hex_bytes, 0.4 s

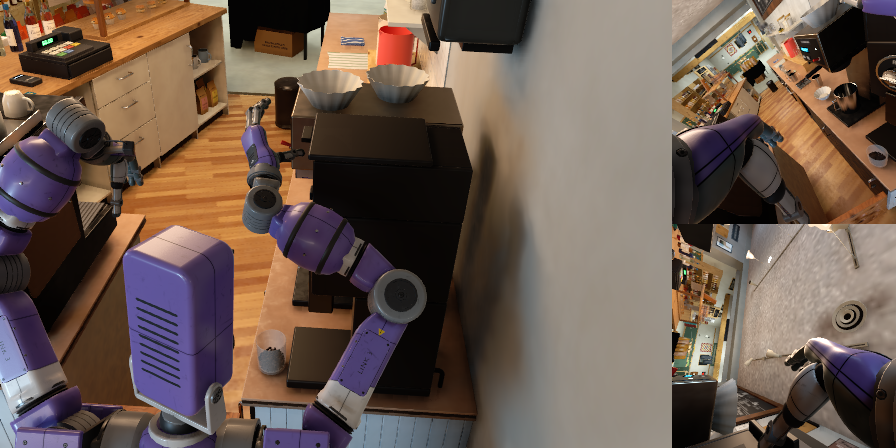R -96 524 1102, 50 -2 87, -69 -61 39, 96, tips 15 -12 123, 21 106 124, 4 106 125, -13 107 122. L -389 614 980, 0 100 0, -5 0 -100, 96, tips 15 12 123, 21 -106 124, 4 -106 125, -13 -107 122. Camera 1201, 2 56 83, 100 -4 0

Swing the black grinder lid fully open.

7818048B680C71978D000800800800800800800800800800800800800800800800800800800000800800800800800800800800800800800800
